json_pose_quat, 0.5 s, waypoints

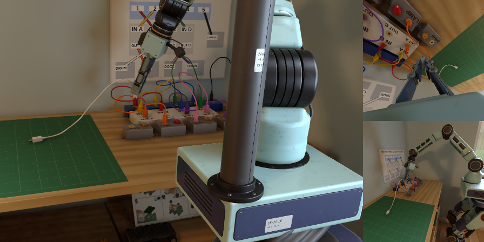R 642 84 147, 20 31 -93, -83 56 0, 12. Base. Camera -597 453 501, 87 -37 -34, -37 -93 6
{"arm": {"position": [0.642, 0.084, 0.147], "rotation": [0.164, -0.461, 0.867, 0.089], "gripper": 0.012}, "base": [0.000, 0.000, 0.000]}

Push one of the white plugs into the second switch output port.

{"arm": {"position": [0.652, 0.040, 0.141], "rotation": [0.300, -0.376, 0.866, 0.136], "gripper": 0.007}, "base": [-0.001, 0.000, 0.000]}
